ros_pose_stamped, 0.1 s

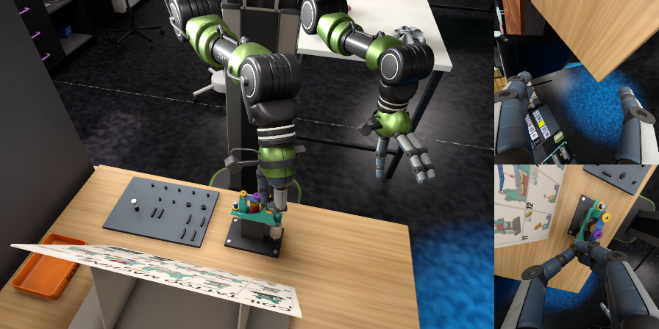R 570 138 1042, -4 -2 -100, -90 -42 5, 0, tips 0 -10 145, 12 6 146, -12 9 146. L 413 404 1008, 61 33 -72, -63 -34 -69, 126, tips 0 75 145, 12 -74 147, -12 -74 147. Base. Camera 952 165 1533, -68 -13 -72, -20 98 1
right_pose: {position: {x: 0.5696, y: 0.1377, z: 1.0424}, orientation: {x: 0.844, y: -0.536, z: -0.012, w: 0.021}}
right_gripper: {position: 0.0003}
right_thumb: {thumb_x: 0.0000, thumb_y: -0.0100, thumb_z: 0.1449}
right_index: {index_x: 0.0115, index_y: 0.0061, index_z: 0.1460}
right_middle: {middle_x: -0.0115, middle_y: 0.0087, middle_z: 0.1464}
left_pose: {position: {x: 0.4129, y: 0.4041, z: 1.0084}, orientation: {x: -0.797, y: 0.474, z: -0.191, w: 0.323}}
left_gripper: {position: 0.1261}
left_thumb: {thumb_x: 0.0000, thumb_y: 0.0752, thumb_z: 0.1454}
left_index: {index_x: 0.0115, index_y: -0.0740, index_z: 0.1466}
left_middle: {middle_x: -0.0115, middle_y: -0.0740, middle_z: 0.1465}
base: {forward: 0.0000, left: 0.0000, turn_left: 0.000}

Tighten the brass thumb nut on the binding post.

right_pose: {position: {x: 0.5694, y: 0.1367, z: 1.0415}, orientation: {x: 0.750, y: -0.661, z: -0.016, w: 0.020}}
right_gripper: {position: 0.0000}
right_thumb: {thumb_x: 0.0000, thumb_y: -0.0013, thumb_z: 0.1412}
right_index: {index_x: 0.0115, index_y: 0.0008, index_z: 0.1436}
right_middle: {middle_x: -0.0115, middle_y: 0.0018, middle_z: 0.1435}
left_pose: {position: {x: 0.4128, y: 0.4040, z: 1.0084}, orientation: {x: -0.797, y: 0.474, z: -0.190, w: 0.323}}
left_index: {index_x: 0.0115, index_y: -0.0741, index_z: 0.1465}
left_middle: {middle_x: -0.0115, middle_y: -0.0741, middle_z: 0.1465}
base: {forward: 0.0000, left: -0.0001, turn_left: 0.000}
